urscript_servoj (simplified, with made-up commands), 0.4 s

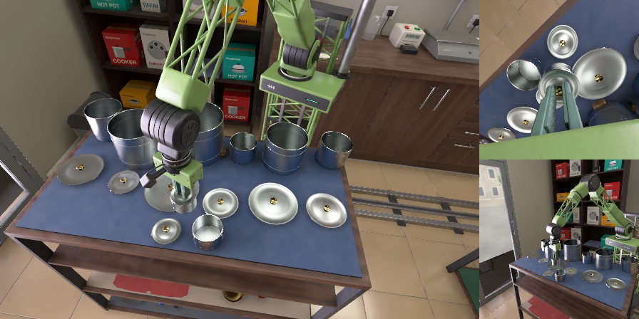R joints -1 45 93 0 42 1, 922 8 1040, 0 0 -100, 0 -100 0, 13. Torso joints 755. Base. Camera 1209 311 1610, -62 -31 -72, -50 86 6
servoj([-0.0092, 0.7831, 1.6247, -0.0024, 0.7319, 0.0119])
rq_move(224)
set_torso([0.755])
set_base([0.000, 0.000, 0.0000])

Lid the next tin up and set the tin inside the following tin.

servoj([-0.0349, 0.7670, 1.6535, 0.0016, 0.7214, 0.0342])
rq_move(254)
